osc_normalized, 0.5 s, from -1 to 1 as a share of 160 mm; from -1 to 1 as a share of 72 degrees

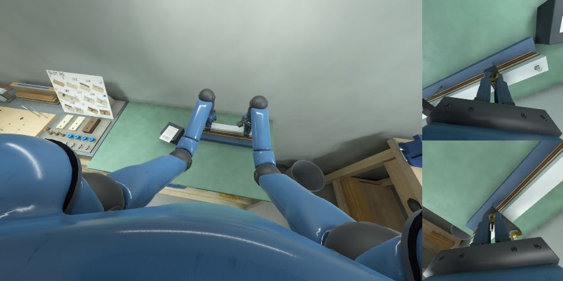R 593 -120 164, 0 0 -100, 61 79 0, 14. L 598 119 164, 0 0 -100, 61 79 0, 14. Base. Camera 97 12 854, 50 9 -86, 17 -99 0

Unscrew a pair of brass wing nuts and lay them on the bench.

[-0.060, -0.032, 0.148, -0.007, -0.034, 0.048, 1.00, 0.000, -0.003, 0.150, -0.003, -0.020, 0.000, 1.00, 0.000, 0.000, 0.000]
